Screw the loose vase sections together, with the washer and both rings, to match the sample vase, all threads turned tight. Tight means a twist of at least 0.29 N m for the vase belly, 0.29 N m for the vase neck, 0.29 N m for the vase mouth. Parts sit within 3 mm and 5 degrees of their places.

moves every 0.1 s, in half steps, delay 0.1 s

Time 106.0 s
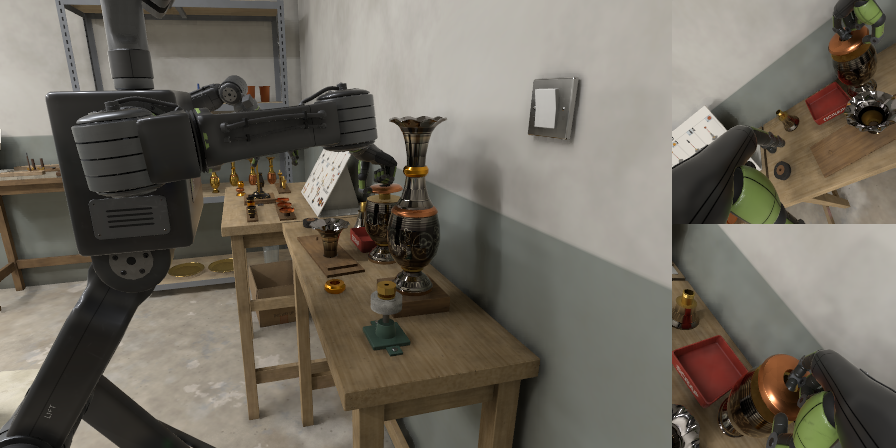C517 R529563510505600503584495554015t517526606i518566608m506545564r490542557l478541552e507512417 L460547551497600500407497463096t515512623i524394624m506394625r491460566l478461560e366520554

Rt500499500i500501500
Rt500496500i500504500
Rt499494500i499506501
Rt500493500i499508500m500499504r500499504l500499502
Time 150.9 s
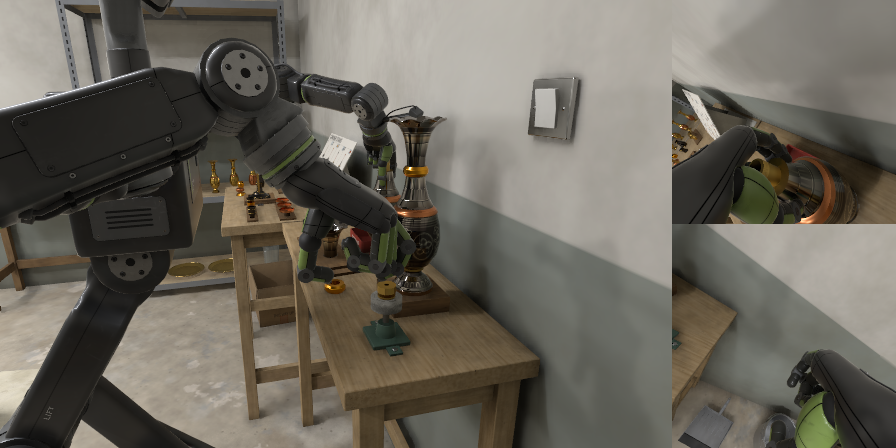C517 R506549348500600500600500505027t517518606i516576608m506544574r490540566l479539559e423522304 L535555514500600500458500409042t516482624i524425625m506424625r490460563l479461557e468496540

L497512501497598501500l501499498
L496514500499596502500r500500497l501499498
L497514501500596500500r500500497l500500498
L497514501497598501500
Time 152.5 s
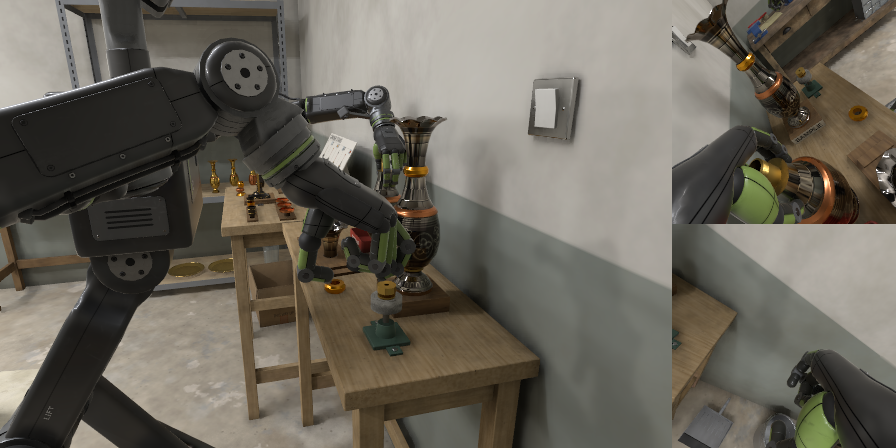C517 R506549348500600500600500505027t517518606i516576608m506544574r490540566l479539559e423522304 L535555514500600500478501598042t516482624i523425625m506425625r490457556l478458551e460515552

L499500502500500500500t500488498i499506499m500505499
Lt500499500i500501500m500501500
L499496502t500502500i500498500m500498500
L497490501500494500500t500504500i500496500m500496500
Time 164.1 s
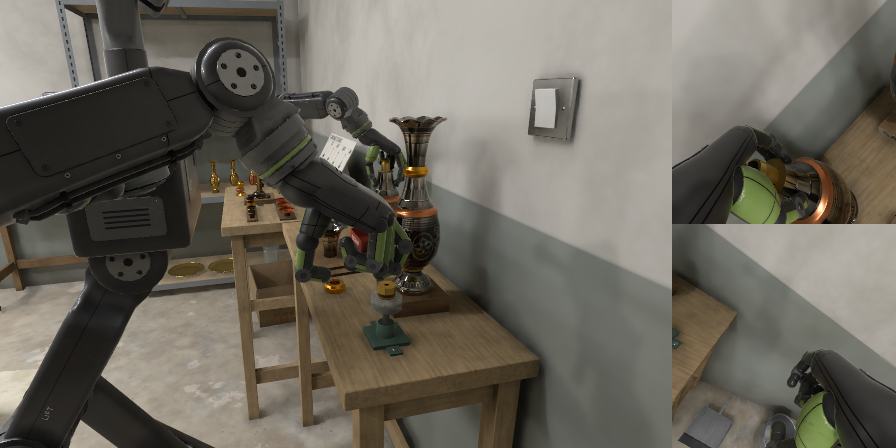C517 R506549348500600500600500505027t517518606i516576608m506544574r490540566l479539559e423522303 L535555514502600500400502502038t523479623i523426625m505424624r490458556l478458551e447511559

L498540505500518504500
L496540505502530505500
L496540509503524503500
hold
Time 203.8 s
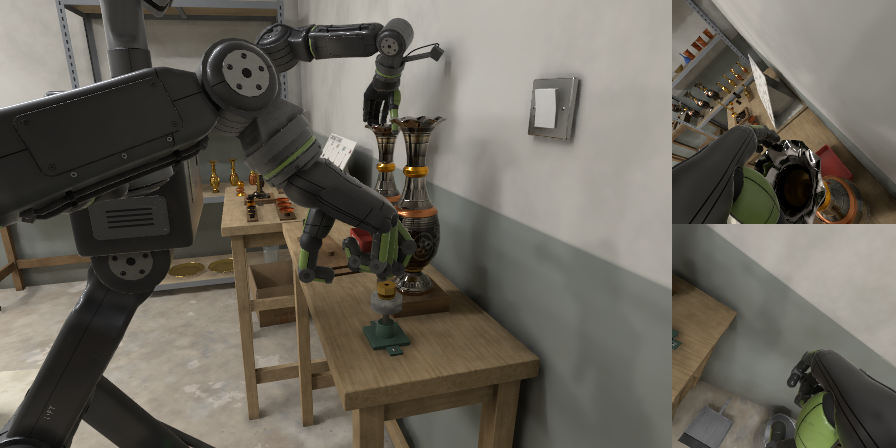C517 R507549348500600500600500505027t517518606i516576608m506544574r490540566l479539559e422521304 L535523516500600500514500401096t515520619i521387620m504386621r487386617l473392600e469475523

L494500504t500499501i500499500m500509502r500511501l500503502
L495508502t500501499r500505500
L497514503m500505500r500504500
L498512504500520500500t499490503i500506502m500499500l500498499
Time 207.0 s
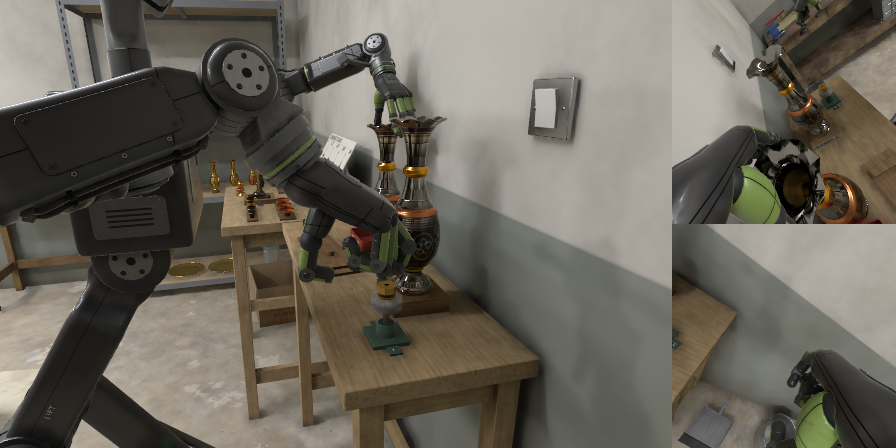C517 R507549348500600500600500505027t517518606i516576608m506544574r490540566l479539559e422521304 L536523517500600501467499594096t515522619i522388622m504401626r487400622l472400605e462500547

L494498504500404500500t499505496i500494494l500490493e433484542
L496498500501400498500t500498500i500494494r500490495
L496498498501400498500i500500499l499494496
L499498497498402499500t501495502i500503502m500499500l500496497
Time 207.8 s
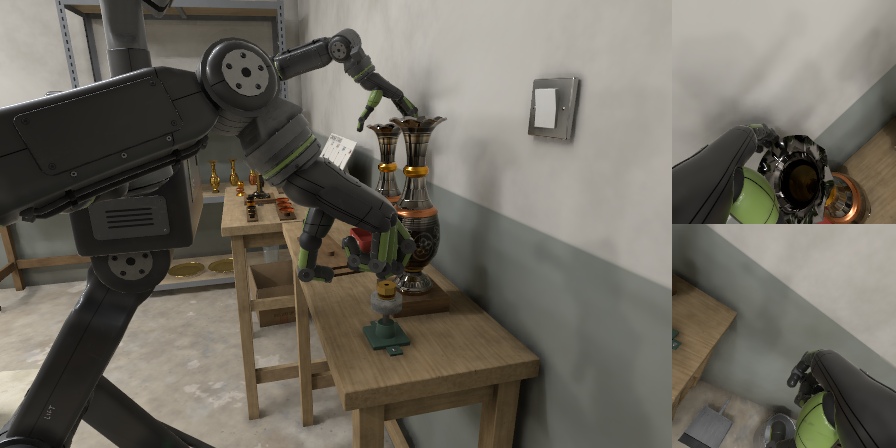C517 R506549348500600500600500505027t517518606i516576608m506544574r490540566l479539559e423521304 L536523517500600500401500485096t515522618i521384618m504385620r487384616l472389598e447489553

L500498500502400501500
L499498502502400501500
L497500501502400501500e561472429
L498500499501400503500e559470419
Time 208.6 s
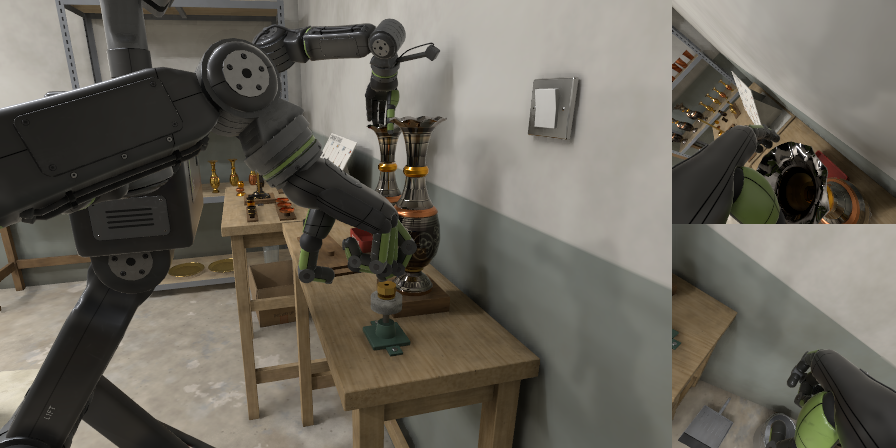C517 R507549348500600500600500505027t517518606i516576608m506544574r490540566l479539559e423521304 L536522517501600500504500400096t515521618i521385618m504385620r487384616l472389597e468475525

L496500505
hold
hold
L497500497
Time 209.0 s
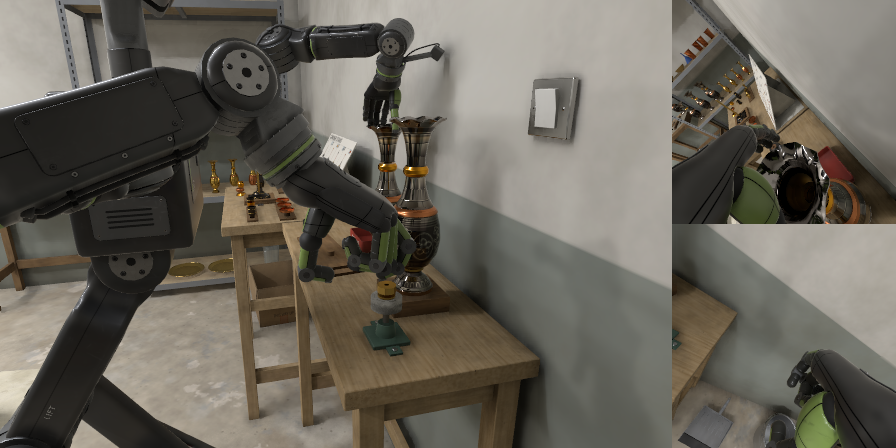C517 R506549348500600500600500505027t517518606i516576608m506544574r490540566l479539559e423521304 L536523517500600500514500401096t515521618i521385618m504385620r487384616l472389597e469476523

L499502493
L499502493
hold
hold
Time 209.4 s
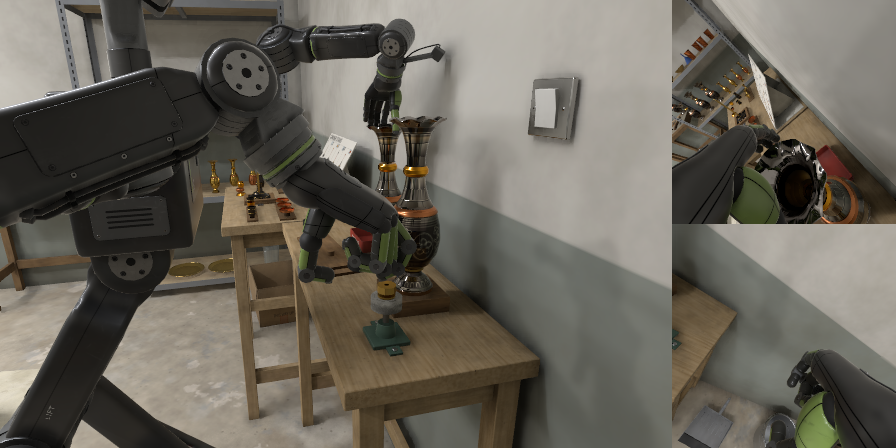C517 R507549348500600500600500505027t517518606i516576608m506544574r490540566l479539559e423521304 L536523516500600500514500401096t515521618i521385618m504385620r487384616l472389597e470476522

Lt500498501i500501501m500502501r500502501l500502502
Lt500489506i500511506m500512505r500512505l500514509
L497498503501500498500
Lt500490505i500512506m500511504r500510504
L497500503t500501499i500499500m500509502r500509501l500503501
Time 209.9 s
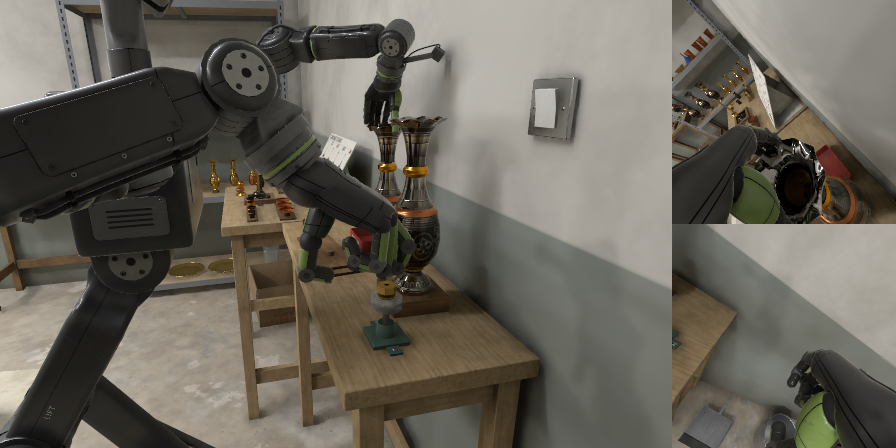C517 R507549348500600500600500505027t517518606i516576608m506544574r490540566l479539559e423521304 L536523516500600500514500401096t515516621i521391622m504394624r487393620l472399604e470476522

L497508503l500501500
L497514503m500505500r500505500
L498512504498528499500t500488505i500507503m500499500r500501500l500498500
L498510504500566500500t500482507i500509504m500499500
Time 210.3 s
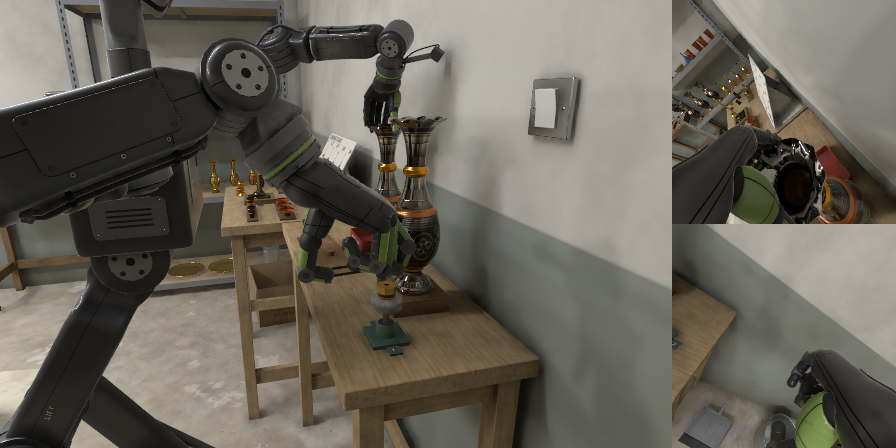C517 R506549348500600500600500505027t517518606i516576608m506544574r490540566l479539559e423521304 L536524516501600500514500401096t515522618i521388622m504402626r487402621l472403606e470476523

L496510505500588500500r500499500
L496510505502596501500t500485505
L497512503502596501500t499487504i499510504
L497512503502596501500
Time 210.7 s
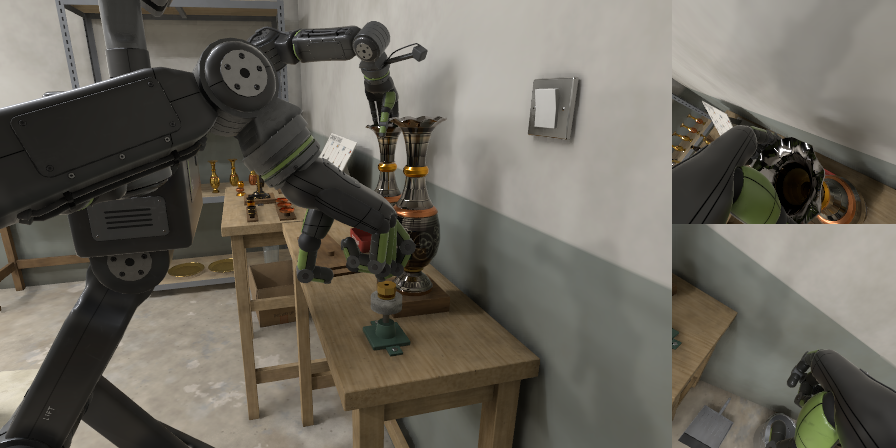C517 R506549348500600500600500505027t517518606i516576608m506544574r490540566l479539559e423521303 L536524516501600500458500409096t516517621i522388622m504401626r487401621l472401605e460476536

L498512504500596500500
L498514504500596500500
L498514505502596501500
L496514505502598501500
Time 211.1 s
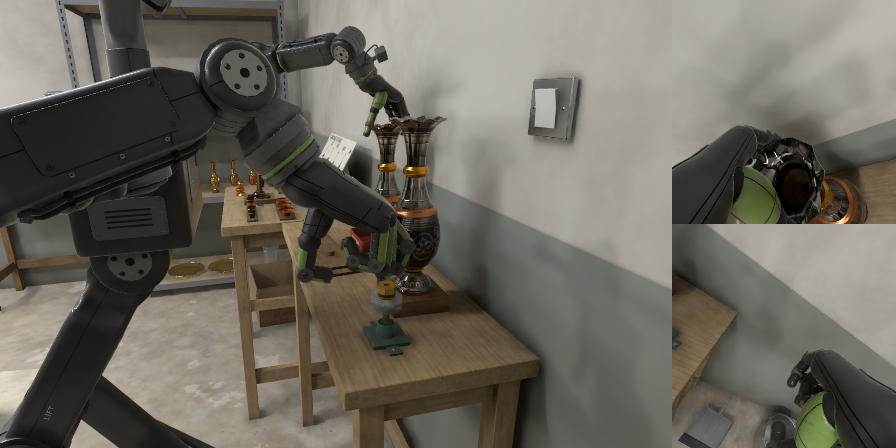C517 R506549348500600500600500505027t517518606i516576608m506544574r490540566l479539559e423521304 L536524515501600500409501458096t515518621i522388622m504401626r487401621l472401605e450484549

L498514505500596500500t500489504i499511504
L499514506500596500500
L499516506500596500500
L499516506500596500500
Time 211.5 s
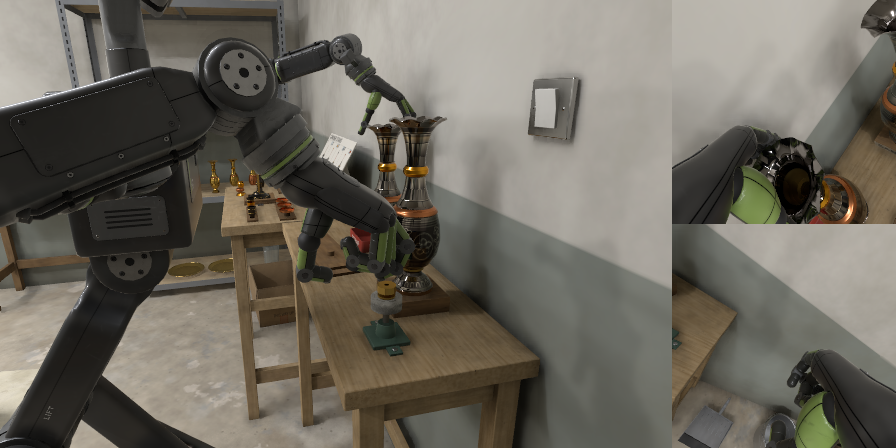C517 R506549348500600500600500505027t517518606i516576608m506544574r490540566l479539559e422521304 L536524515500600500404500527096t515519621i521388622m504401626r487401621l472401605e446493556

L499516506500596500500
L501516507500596500500
L502516505498592499500
L500516504498562499500
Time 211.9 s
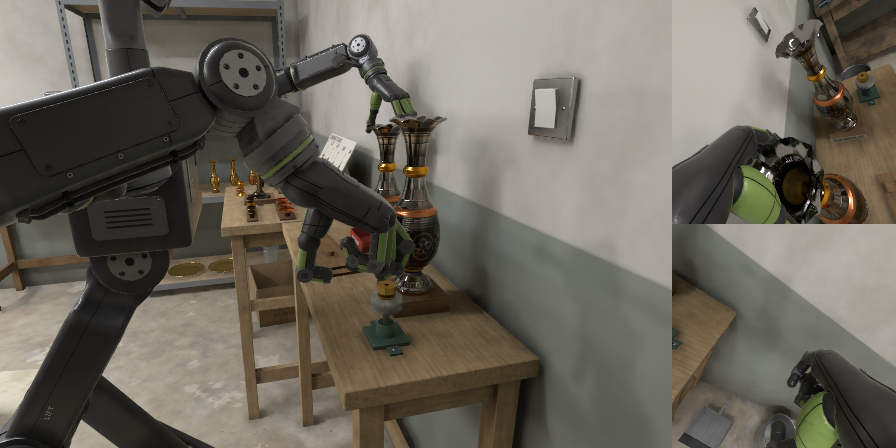C517 R506549348500600500600500505027t517518606i516576608m506544574r490540566l479539559e422521304 L535524516501600501444499583096t515519620i521388622m504401626r487401621l472401605e456500552

hold
L499516506499506502500
hold
L500516504
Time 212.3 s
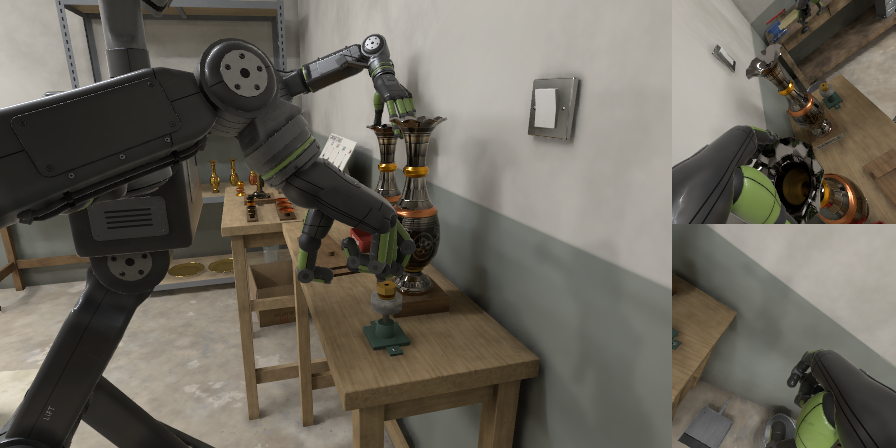C517 R506549348500600500600500505027t517518606i516576608m506544574r490540566l479539559e423521304 L536524515501600501468499595096t515519620i521388622m504401626r487401621l472401605e462501548

L501500503500500500500t500490504i500508503
L502500505t500496502i500503502
L501504507496500500500t500502499i500499499m500499500r500499500l500499499
L500500509t500505498i500497498m500497500r500497500l500497498
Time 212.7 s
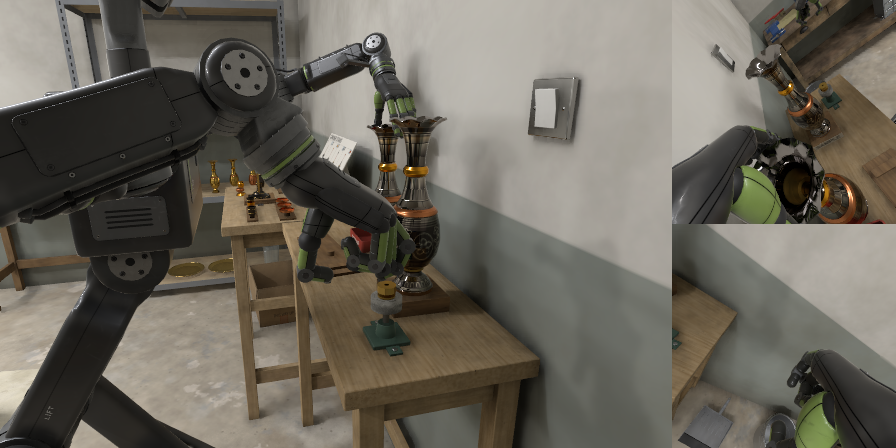C517 R506549348500600500600500505027t517518606i516576608m506544574r490540566l479539559e423521304 L536524515501600502469499595096t515518621i521388622m504401626r487401621l472401605e462500547

L500492509498496499500t499507496i500493496m500494500r500494500l500494497
L499492506500458500500t499507495i500490493m500485495r500484495l500489494
L498496504502416501500t500502497i500490492l500491494
L494496504500398500500t500498500i500491492m500490495e429484545
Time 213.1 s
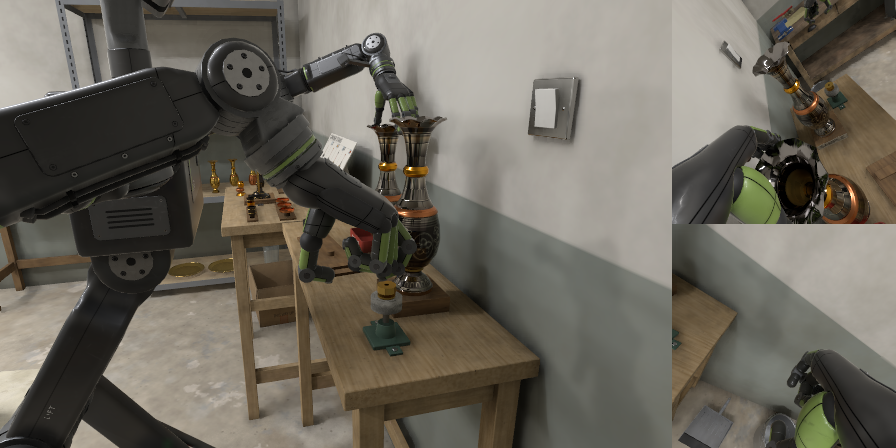C517 R507549348500600500600500505027t517518606i516576608m506544574r490540566l479539559e423521304 L537523516500600500457500590096t515526617i521384620m504394625r487394621l472395602e460500549

L493496501499398497500t500496502i500498496l500496497
L496496498499398497500t500497501i500506503
L499498497500400500500t500498500e478464499
L501498498500398500500l500497498
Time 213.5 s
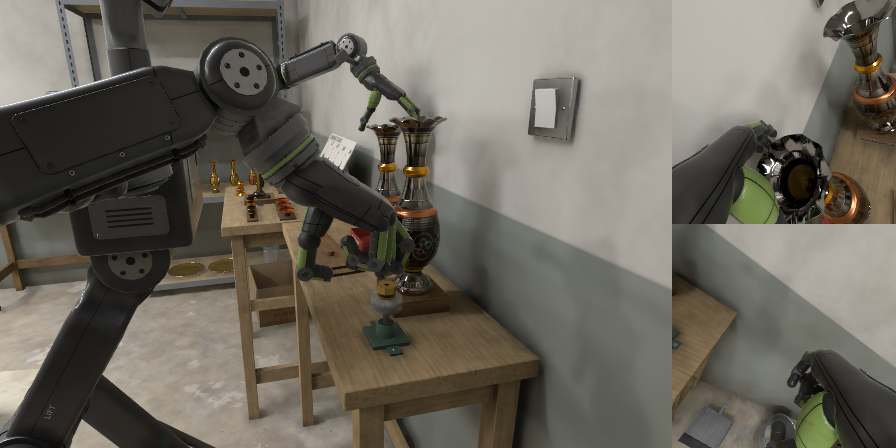C517 R506549349500600500600500505027t517518606i516576608m506544574r490540566l479539559e422521304 L536523517500600501407500537096t515523618i521379614m504385620r487384616l472390598e448496556

L499498497498396499500t500499500i500503502e512452473
L498498499498394499500
L497498501500392500500
L499498502499390502500e559456433
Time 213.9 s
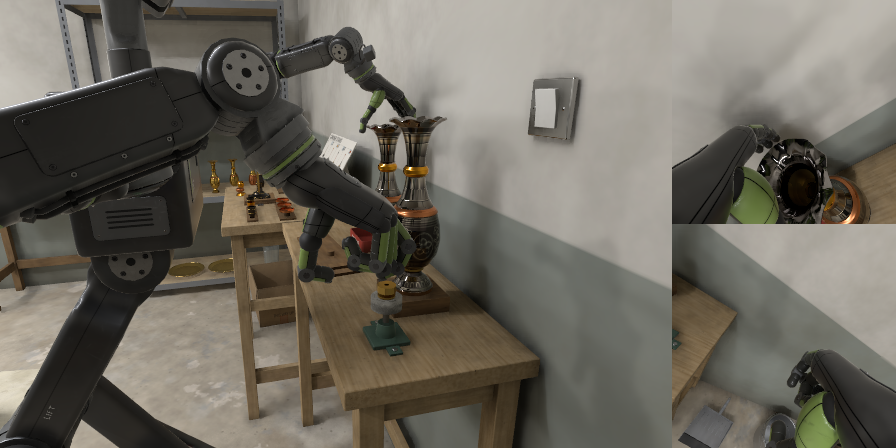C517 R506549348500600500600500505027t517518606i516576608m506544574r490540566l479539559e423522304 L536523517501600500408501462096t515521618i521385619m504384620r487384616l472387596e450487551

L500498500501388503500
L498498499501388503500e568470414
L496502498501390503500e558464401
L496498500500410500500t501500500e544470414
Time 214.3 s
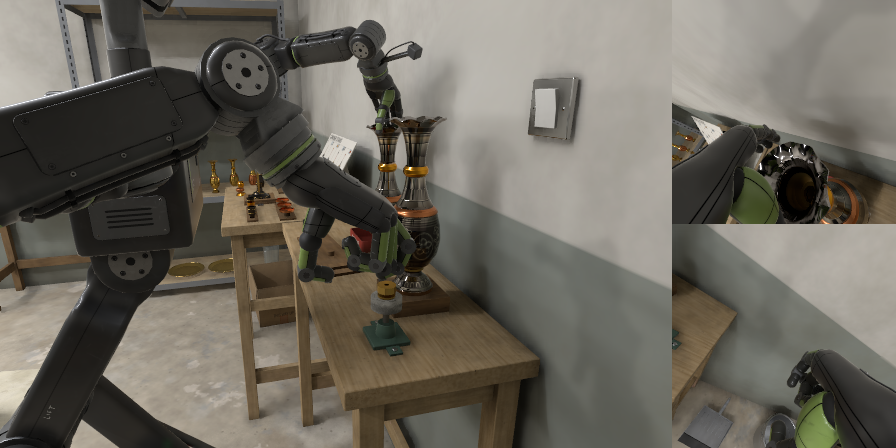C517 R507549348500600500600500505027t517518606i516576608m506544574r490540566l479539559e423521304 L537523517501600500465500406096t515522617i521385619m504384620r487384616l472387596e463479535

L496494500500452500500t500499500
hold
hold
hold
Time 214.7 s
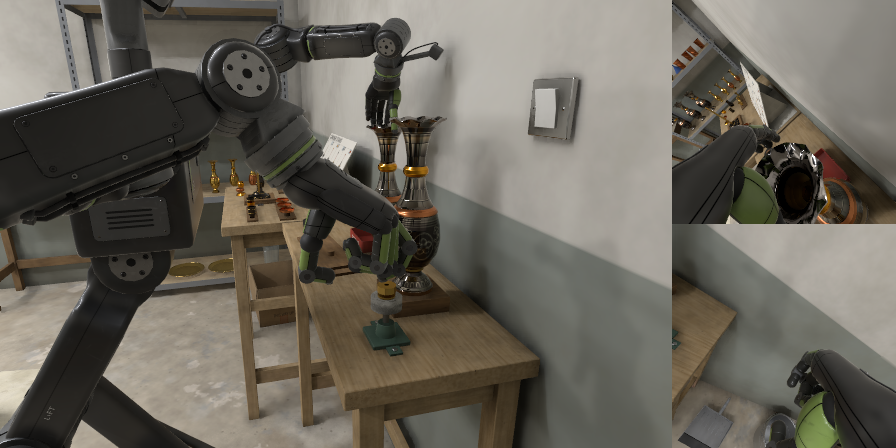C517 R507549348500600500600500505027t517518606i516576608m506544574r490540566l479539559e423522304 L536523516501600500506500400096t515521617i521385619m504384620r487384616l472387596e468475524

Lt500501500
hold
L498500499
hold
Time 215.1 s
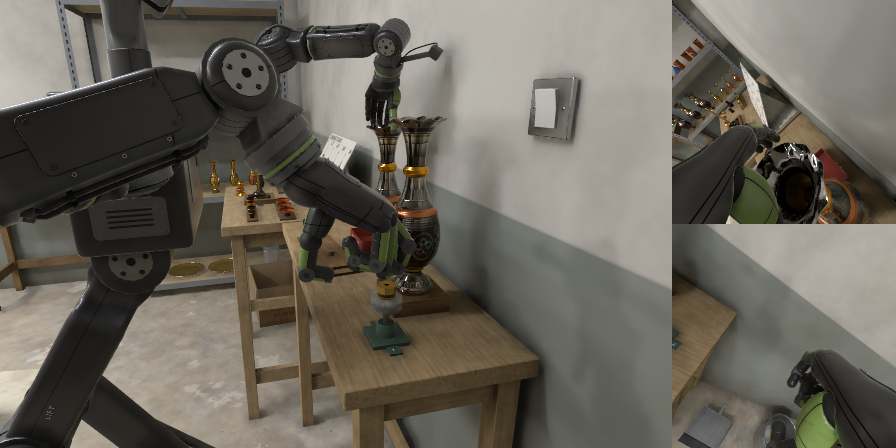C517 R507549348500600500600500505027t517518606i516576608m506544574r490540566l479539559e423522304 L536523517501600500506500400096t515521617i521385619m504384620r487384616l472387596e468475524

hold
hold
L499498502
Lt500496503i500504503m500505503r500504503l500504503
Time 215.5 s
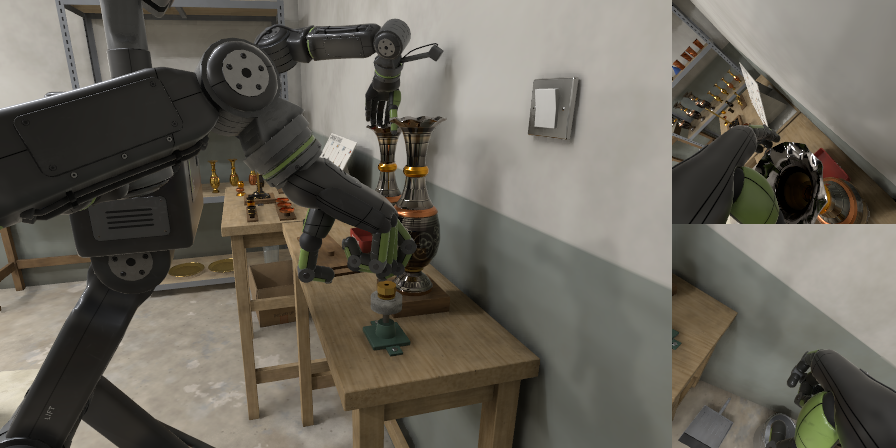C517 R506549348500600500600500505027t517518606i516576608m506544574r490540566l479539559e423522304 L536523516501600500506500400096t515522617i521385619m504384620r487384616l472387596e468476524

L498498499t500489506i500511506m500512505r500512505l500510507
L496498498i500512506m500512505r500512505
L495500498t500494503i500514504m500512503r500512503l500510506
L495502498t500501499i499500500r500507501l500508504
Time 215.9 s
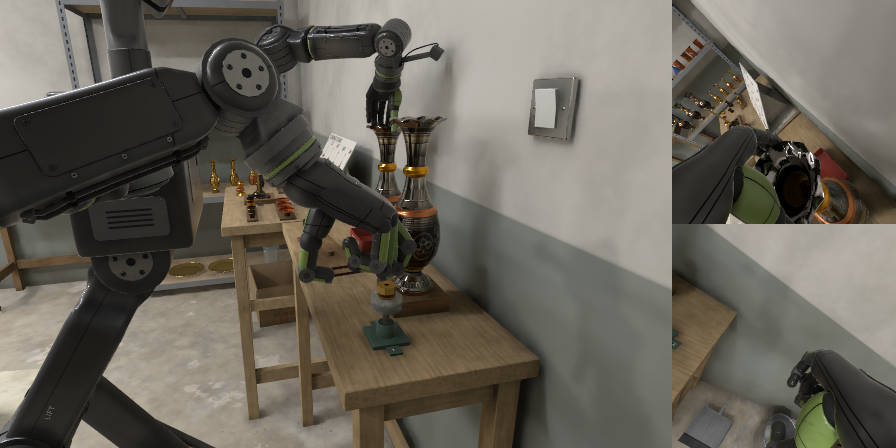C517 R507549348500600500600500505027t517518606i516576608m506544574r490540566l479539559e423522304 L537523516501600500506500400096t515517621i521392623m504394625r487394621l472395602e469476524

L496508500499500502500t500490503i499502501m500501500r500503500l500503501
L497512501499504502500t500487504
L497510501500536500500i500507502m500499500l500498500
L497510501500572500500i499511504
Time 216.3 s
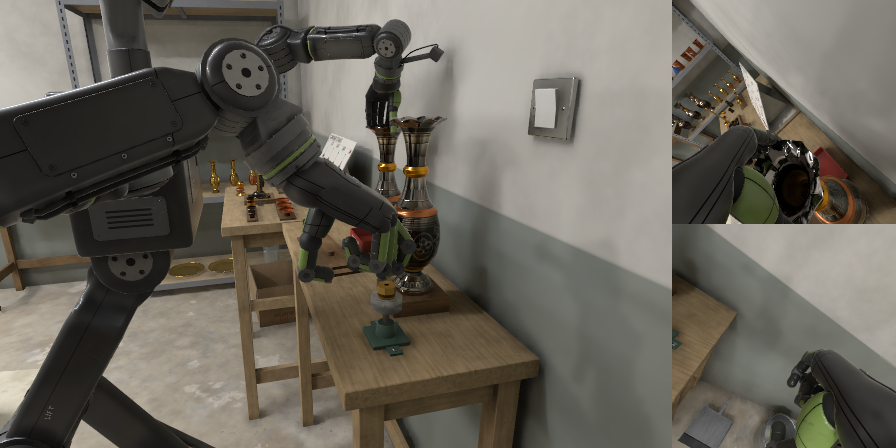C517 R506549348500600500600500505027t517518606i516576608m506544574r490540566l479539559e423522304 L537523515500600500505500400096t515515622i521388622m504399626r487400622l472401605e469476524

L496510505499592502500t499489503i500512504m500501500
L496510505497598501500t499488503
L496512505498598499500
L497512503500598500500
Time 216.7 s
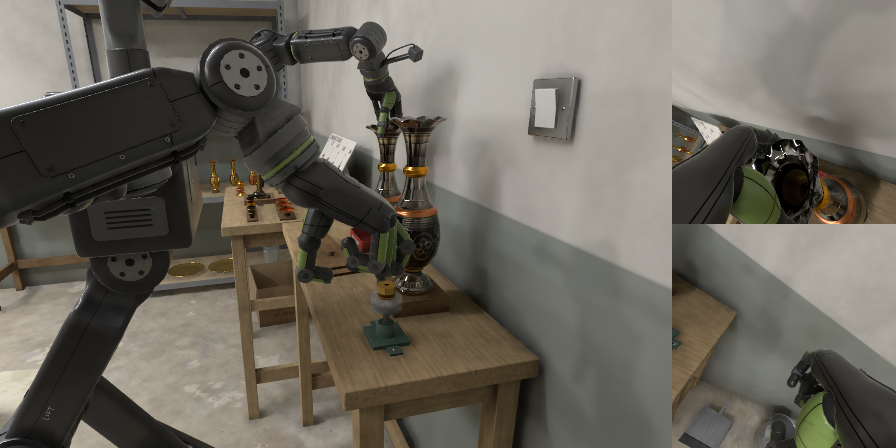C517 R506549348500600500600500505027t517518606i516576608m506544574r490540566l479539559e423522303 L537524515500600500447500415096t515515622i522390622m504399626r487400622l472400605e459477538

L498512504499598502500
L498514504499598502500
L498514505500596500500
L499514506500596500500
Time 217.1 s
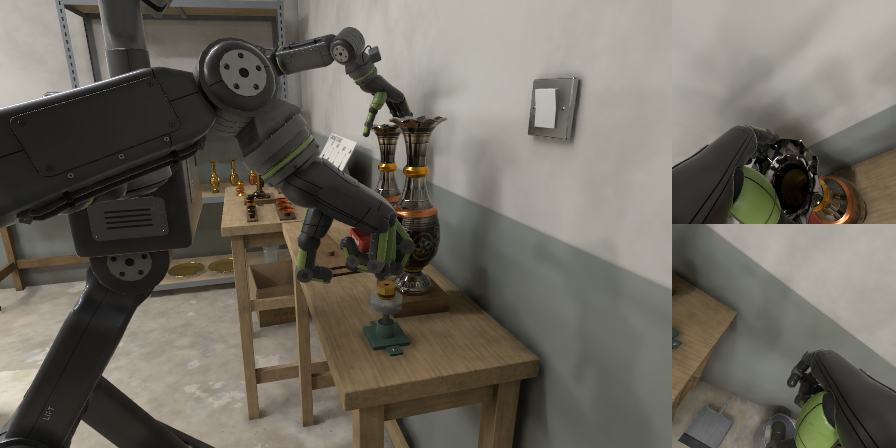C517 R506549348500600500600500505027t517518606i516576608m506544574r490540566l479539559e423522304 L536524515500600500404500471096t515515622i522390622m504399625r487400622l472400605e449486551

L500516509500598500500
L501516507498598499500
L501514507499596502500
L503516508499596502500
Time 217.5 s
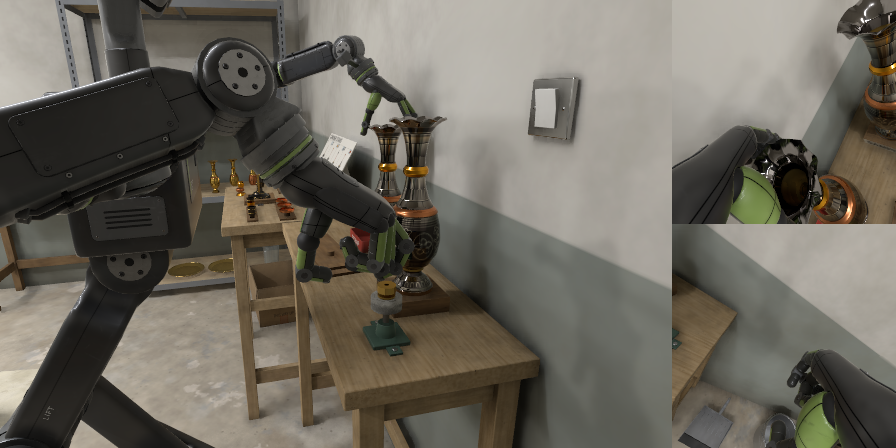C517 R506549348500600500600500505027t517518606i516576608m506544574r490540566l479539559e423522304 L536524515500600500409500541096t515515622i522390622m504399625r487400622l472400605e448496555

L504516506500598500500t499491503
L502516505500596500500
L501516503497566501500t499492502i499509503m500499500
L501516503497528501500
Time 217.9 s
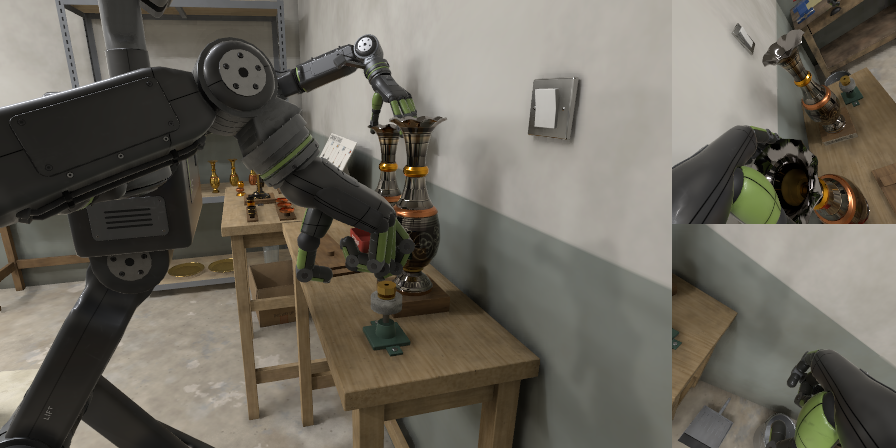C517 R506549348500600500600500505027t517518606i516576608m506544574r490540566l479539559e423522304 L536524515501600501457500590096t515517621i522390622m504399625r487400622l472400605e459501550

hold
hold
L502502505t499494502i499508503
L506502507t500498501i500504502
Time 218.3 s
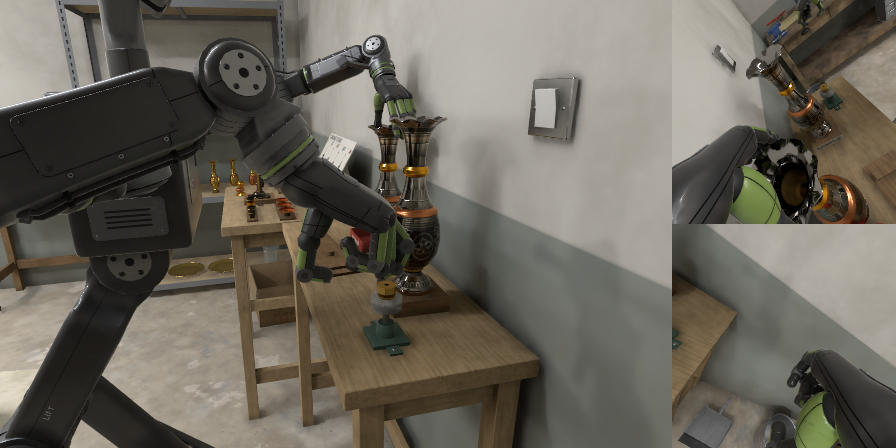C517 R506549348500600500600500505027t517518606i516576608m506544574r490540566l479539559e423522304 L536524515501600500468500595096t515514622i522390622m504399625r487400622l472400605e462501547

L506498507t500501499i500500499r500499500l500499500
L501494507500494500500t500502498i500498498m500497500r500497500l500497498
L499494506502456501500t500504497i500494496m500495499r500495500l500495497
L498496505502414501500t500506496i499492494m500487494r500486495l500492495
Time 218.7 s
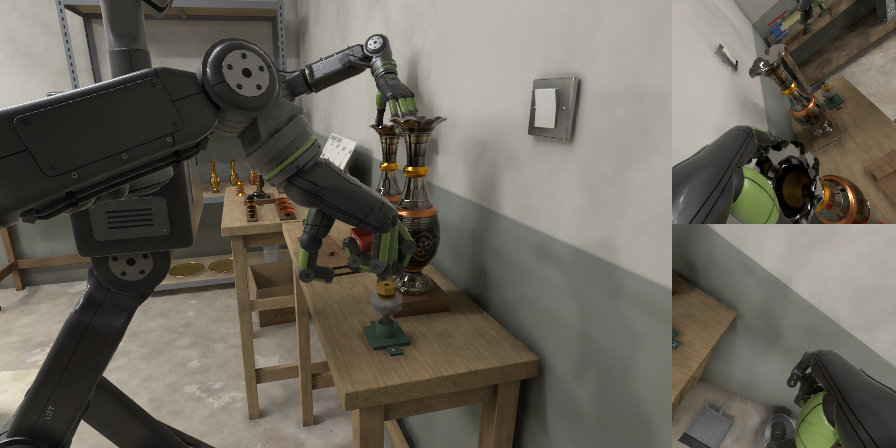C517 R507549348500600500600500505027t517518606i516576608m506544574r490540566l479539559e423522304 L537523516500600500467500594096t516518620i522389622m504398626r487399622l472399604e463501547

L494496504500396500500t500505497i499490493m500489495e429482545
L494496499499398497500t501501499i499493494r500490495l500494496
L496498498499400497500t501498501i499500499m500497499l500496497
L499498497500400500500t499498501i500505503l500496497e477460498
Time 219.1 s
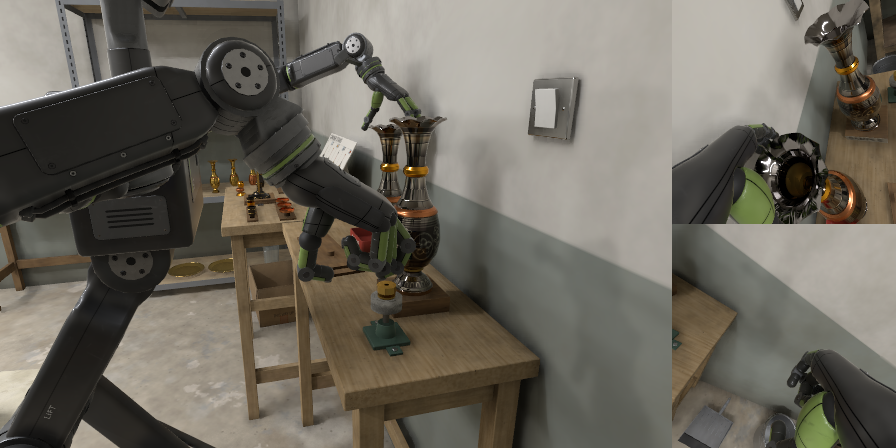C517 R506549348500600500600500505027t517518606i516576608m506544574r490540566l479539559e422521304 L537523517499600501414499552096t516524616i521380616m504386621r487385617l472393600e450497555

L501498498500398500500t500499501l500496497
L500498500500396500500t501500500
L498498499500394500500t500499500l499496497
L498496499500390500500e548454443
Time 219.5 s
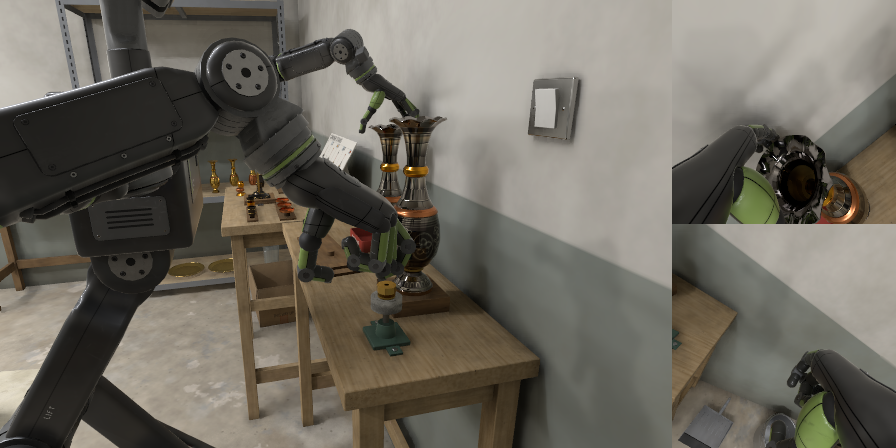C517 R506549348500600500600500505027t517518606i516576608m506544574r490540566l479539559e423522304 L537523516500600500402500479096t516522618i521385619m504385620r487384616l473391599e449489552

L498498499502388501500t499500500
L497498501502388501500
L497498501501390503500e565470415
L497500501501390503500e557460399
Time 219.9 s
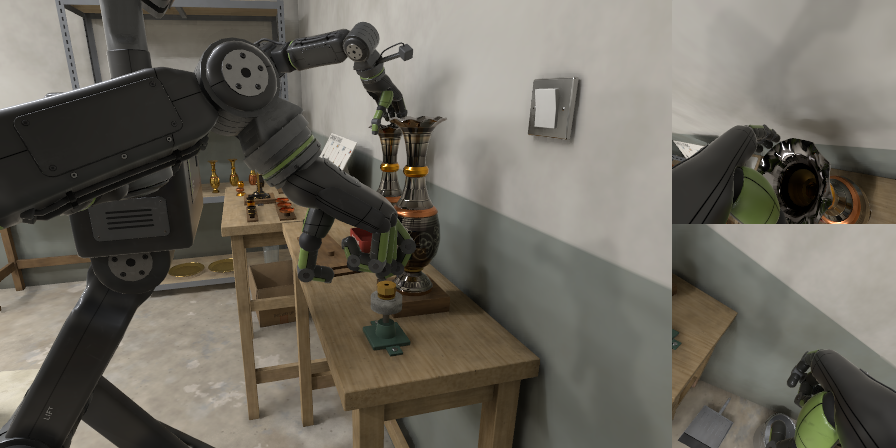C517 R506549348500600500600500505027t517518606i516576608m506544574r490540566l479539559e423522304 L537523516501600500448500414096t515521618i521385619m504385620r487384616l472388597e460481539

L498498499502412501500e544470414
L496496498500456500500
hold
hold
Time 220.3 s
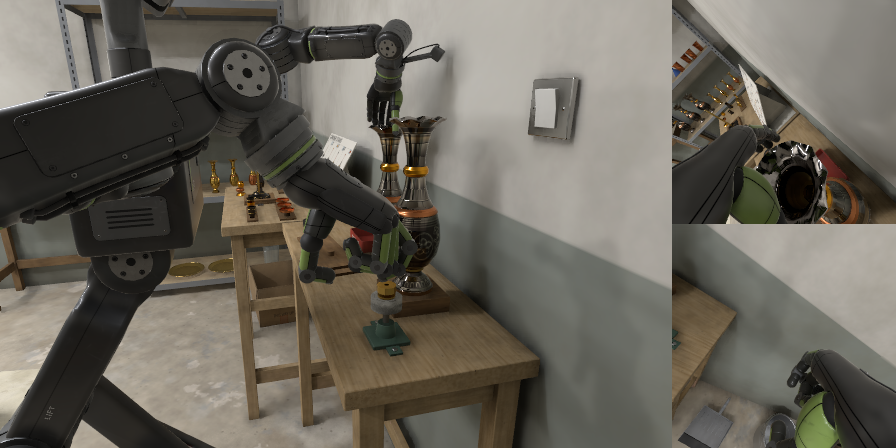C517 R507549348500600500600500505027t517518606i516576608m506544574r490540566l479539559e423521304 L537523516500600500506500400096t515521618i521385619m504385620r487384616l472388597e469476524

hold
hold
Li500506504m500506504r500506504l500510507
L500500500i500512506m500512505r500512506l500515509
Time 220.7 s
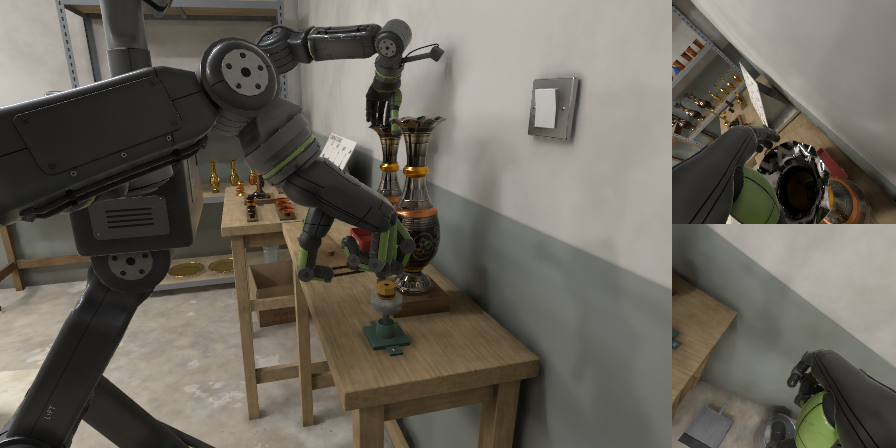C517 R506549348500600500600500505027t517518606i516576608m506544574r490540566l479539559e422521304 L537523516500600500506500400096t515521618i521385619m504385620r487384616l472388597e469476524

L500500500i500513506m500512504r500512505
L498500499i500513504m500512502r500512502
L499500497i500499500m500501501r500505500l500499499
L499504497t500495502i500498499m500500501l500497499
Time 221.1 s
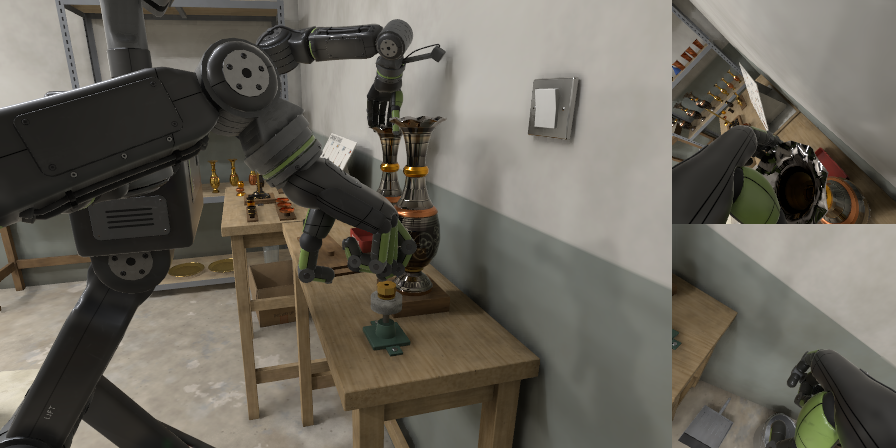C517 R507549348500600500600500505027t517518606i516576608m506544574r490540566l479539559e422521304 L537523516500600500506500400096t515522618i521397625m504398625r487397622l472402606e469476524

L498510499500506500500t500488504i499501500m500500501
L497512501500540500500t500485505i499507502m500503500
L497510503500576500500t500489503i500509503
L496508505497594501500i500514505m500503500r500502500l500501501
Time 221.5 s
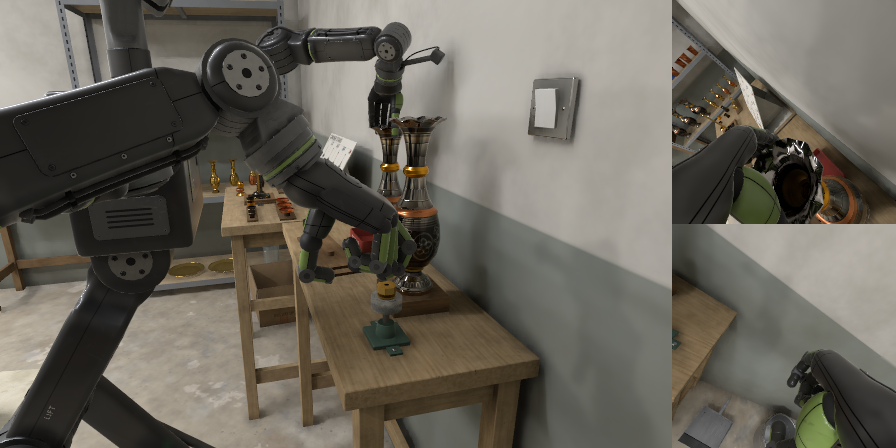C517 R507549348500600500600500505027t517518606i516576608m506544574r490540566l479539559e422521304 L538525515500600500494500400096t515514621i521391623m504399626r487399621l472399604e468476526

L496510505497596501500t499494501i500514505
L498512504499596502500i500514505
L498512504499598502500i500516505
L497514503497598501500
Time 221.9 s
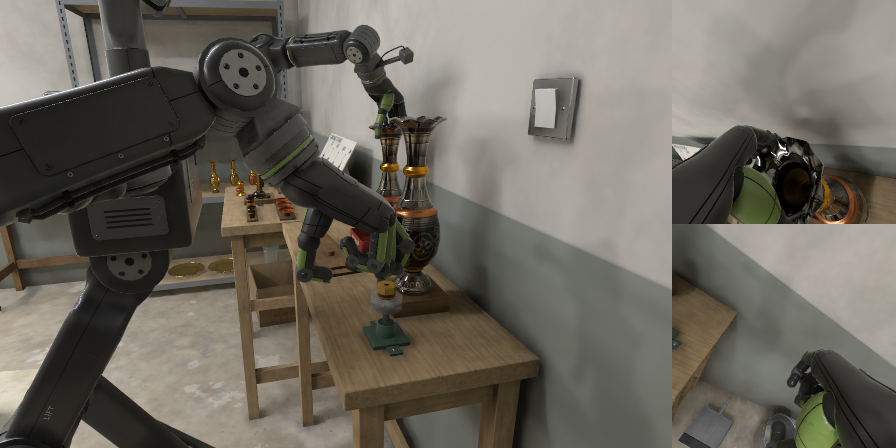C517 R506549348500600500600500505027t517518606i516576608m506544574r490540566l479539559e423521303 L538525515500600501432501427096t516513621i522388622m504402626r487401621l472401605e457479541

L496514505497598501500
L498512505499598502500t498496501
L498512505499596502500
L498514505499596502500
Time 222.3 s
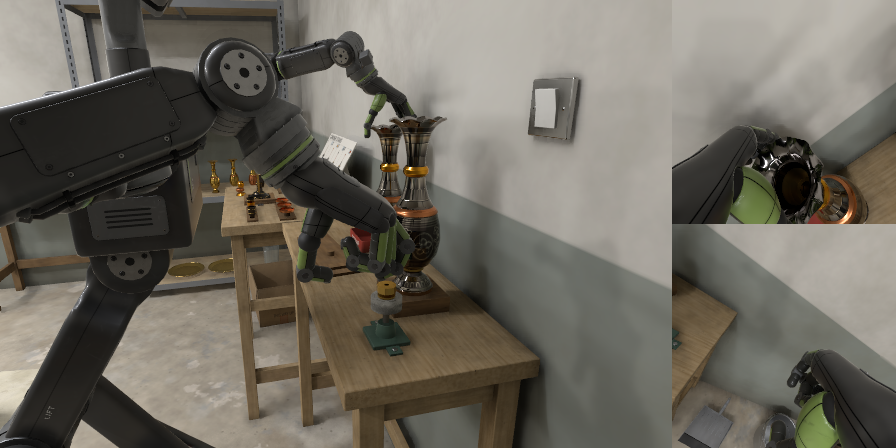C517 R506549348500600500600500505027t517518606i516576608m506544574r490540566l479539559e422521304 L537525515500600500400500491096t516512621i522390622m504402626r487401621l472401605e448489553

L497514507499596502500t499496501i499515505
L498514508499598502500
L498516508499598502500
L498516508499598502500
